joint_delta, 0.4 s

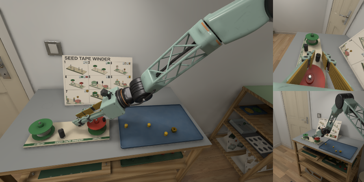R joints 31 58 88 133 27 30, 1056 -498 66, 82 -12 -56, -14 -99 0, 34. Torso joints 143. Base. Camera 908 -19 560, -20 -80 -56, -98 17 10

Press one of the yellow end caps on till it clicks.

R516442578504520481504 B500500500
